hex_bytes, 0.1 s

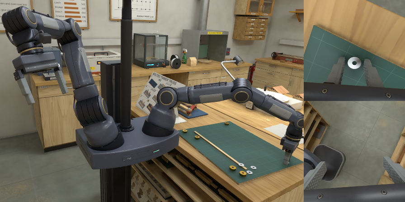R -298 234 687, 36 91 -20, -48 0 -88, 110. L 704 653 1044, 0 100 0, -68 0 -73, 36. Base. Camera 675, 1 33 94, 100 -4 0

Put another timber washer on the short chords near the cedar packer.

8008008008008008000007F97F8800800800800E15800800800
